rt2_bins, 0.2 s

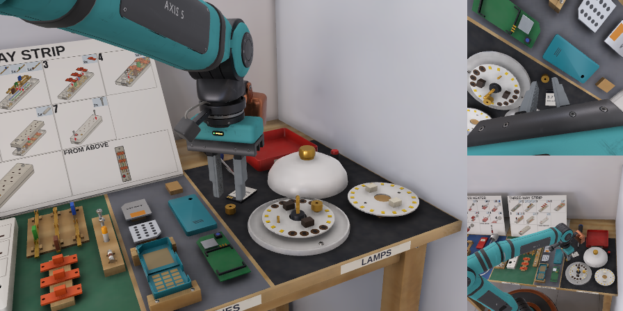R 459 121 45, 0 0 -100, -27 96 0, 28. Camera -18 -269 369, 72 57 -39, 60 -80 -7

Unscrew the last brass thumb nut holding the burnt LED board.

0 132 117 139 128 128 47 200
